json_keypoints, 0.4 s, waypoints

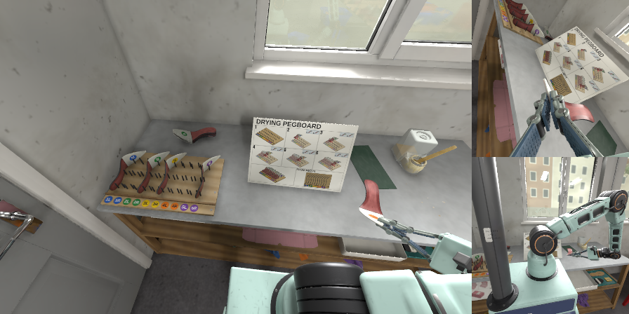R 289 -304 160, 66 65 -38, 62 -18 76, 3. Base. Head 6 49. Camera -2 143 762, 66 7 -75, 10 -99 0
{"arm": {"points": [209.9, -382.7, 205.1, 281.5, -302.0, 151.3, 295.7, -306.2, 168.7]}, "base": [0.0, 0.0, 0.000], "head": [0.101, 0.852]}

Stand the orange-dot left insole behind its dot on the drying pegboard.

{"arm": {"points": [209.6, -382.7, 205.5, 282.1, -302.3, 152.7, 294.5, -305.9, 167.9]}, "base": [0.0, 70.5, 0.000], "head": [0.098, 0.850]}
